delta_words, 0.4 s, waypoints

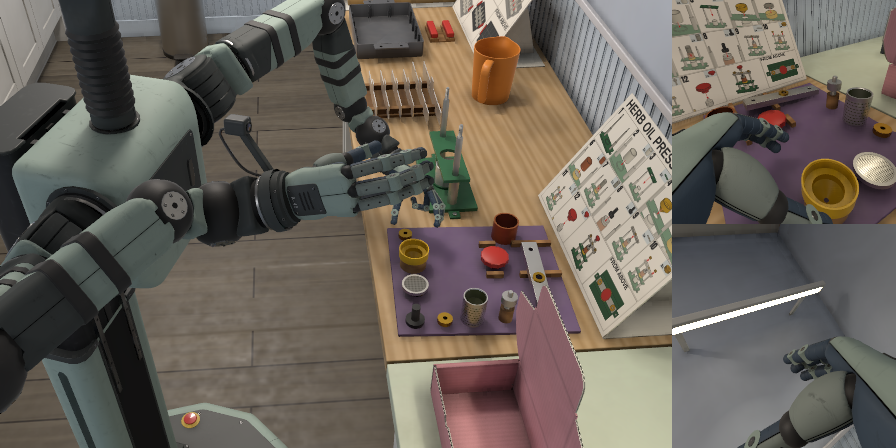R 56 428 604, 87 -11 48, 40 -42 -81, 81, tips 13 -10 103, 18 89 104, 3 90 105, -11 90 102. L 153 941 1096, -6 72 -69, -100 0 9, 73, tips 13 4 105, 20 -83 105, 5 -82 105, -8 -34 55. Base. Camera 1032, -1 65 76, 100 1 0

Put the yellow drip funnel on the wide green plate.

R right 0 tipaway 0 L left 4 down 41 near 38 tipaway 0 open 1t500500500i500500500m500500500r500500500 B500500500
